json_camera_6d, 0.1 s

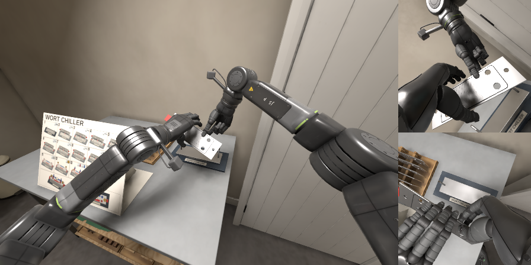R 21 6 502, -60 80 -1, 20 16 97, 0, tips 15 41 124, 25 53 125, 6 53 125, -10 43 56, -22 41 51. L -30 7 505, 24 28 93, -58 81 -9, 84, tips 15 3 125, 21 -96 126, 4 -97 125, -12 -97 122, -28 -98 106. Base. Head 1 18. Camera 476, 0 -85 -53
{"right": {"position": [0.021, 0.006, 0.502], "rotation": [-0.773, -0.579, 0.259, 0.201, 0.163, 0.966], "gripper": 0.000, "thumb": [0.015, 0.041, 0.124], "index": [0.025, 0.053, 0.125], "middle": [0.006, 0.053, 0.125], "ring": [-0.010, 0.043, 0.056], "little": [-0.022, 0.041, 0.051]}, "left": {"position": [-0.030, 0.007, 0.505], "rotation": [0.777, 0.519, -0.356, -0.582, 0.808, -0.092], "gripper": 0.084, "thumb": [0.015, 0.003, 0.125], "index": [0.021, -0.096, 0.126], "middle": [0.004, -0.097, 0.125], "ring": [-0.012, -0.097, 0.122], "little": [-0.028, -0.098, 0.106]}, "base": [0.000, 0.000, 0.000], "head": [0.011, 0.320]}

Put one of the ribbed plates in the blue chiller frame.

{"right": {"position": [0.021, 0.006, 0.502], "rotation": [-0.772, -0.581, 0.258, 0.199, 0.163, 0.966], "gripper": 0.000, "thumb": [0.021, 0.081, 0.099], "index": [0.018, 0.031, 0.113], "middle": [0.004, 0.032, 0.112], "ring": [-0.010, 0.043, 0.056], "little": [-0.021, 0.041, 0.052]}, "left": {"position": [-0.030, 0.007, 0.505], "rotation": [0.777, 0.519, -0.356, -0.582, 0.808, -0.092], "gripper": 0.084, "thumb": [0.015, 0.002, 0.124], "index": [0.021, -0.097, 0.126], "middle": [0.004, -0.096, 0.125], "ring": [-0.012, -0.097, 0.122], "little": [-0.027, -0.097, 0.105]}, "base": [0.000, 0.000, 0.000], "head": [0.011, 0.320]}
